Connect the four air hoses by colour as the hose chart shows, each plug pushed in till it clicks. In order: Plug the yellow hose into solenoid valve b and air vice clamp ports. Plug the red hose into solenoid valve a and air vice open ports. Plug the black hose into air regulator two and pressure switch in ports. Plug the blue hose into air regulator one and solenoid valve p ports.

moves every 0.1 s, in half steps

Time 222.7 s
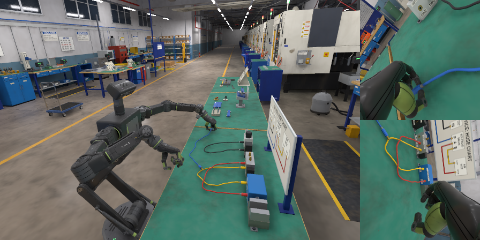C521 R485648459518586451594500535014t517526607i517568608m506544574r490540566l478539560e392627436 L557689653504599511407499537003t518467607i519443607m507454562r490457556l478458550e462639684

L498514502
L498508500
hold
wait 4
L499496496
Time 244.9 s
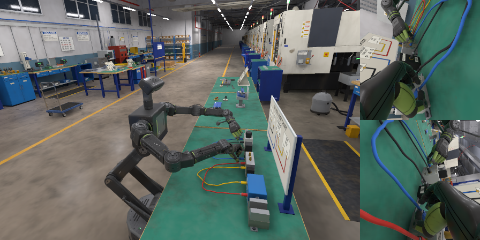C521 R582682531557582501524483596007t518530606i518561608m507543574r490541566l479539560e482649479 L599683594549583473525517595005t518467606i518440608m507456574r490460566l479461559e527650677

Ri501495500 Li501505500
R500496498i500495500 L500496500t500498500i501505500
Ri500495500 Li501505500
R499498496i501495500 Lt500498500i500505500
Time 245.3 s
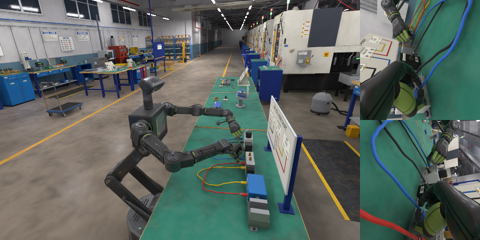C521 R583681530557582501524483596005t518530606i519555608m507543574r490541566l479539560e482649479 L599682595549583473525517595000t518465606i519444608m506456574r490460566l479461560e527650677

R497498496t500501500i500499500 L498498500t500498498i500504498
R497498496t500507498i501495497m500500499r500500499l500500499 Lt501489494i502511493m500500497r500499498l500500498
Rt501515493i502489492m500500497r500500497l500500497 Lt502481488i504518487r500500497
Rt500503500i500499500m499501501r500500501l500499500 L500498500t503479486i505520485m500500497r500500497l501500497
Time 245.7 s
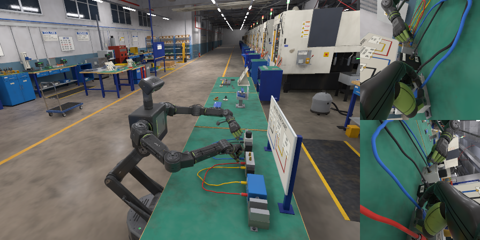C521 R583681530557582501524483596000t518534606i519552607m507543572r490541564l479539558e482649479 L599683595549583473525517595000t518465606i519446608m507456572r490460564l479461558e527650677

R500496498t501508496i502492496m499500500r500499500l500500499 L502498500i504520485m500500497r500500497
R506496497t502516491i503485490m500500498r500500498l500501498 L506496499t502478486m500500497r500500497l501499497
R511498494t502521487i502480485l501501497 L514496499t503478486m500500497r500500497
R515496491i500482487m500500497r500500497 L520496500m500500497r500500497l500500498
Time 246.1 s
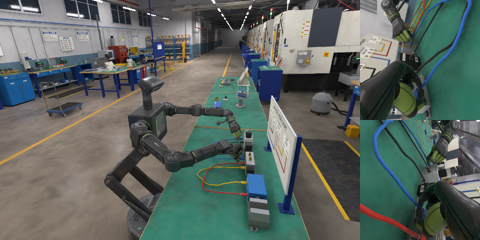C521 R583681529556583501523482596000t518535605i521552607m506543571r490540563l479540556e483649480 L599683594548583473525517595000t518464606i519446608m507456568r490460561l479460555e527650676

R522496488i503481486m500500497r500500497l501501498 L527496501m500500497r500499497l500500498
R526496487m500500497l500500498 L529496501
R526494485m500500497r500500497l500500498 L531494500m500500497r500499498l500499498
Rm500500497r500501497l500500498
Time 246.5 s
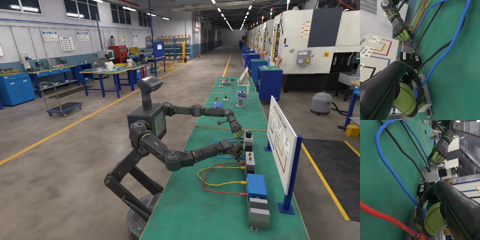C521 R584681529556583502523483596000t518536605i520552607m506543567r490540559l479540553e484650481 L601682594548583472526517595000t519463605i519446608m507456564r490459558l479459552e528650673

L525496502
Rm500500497r500501498l500501498 Lm500499499r500499499l500499499
hold
L523494502
R513496494m500502499r500501499l500501499 L517494503r499499499
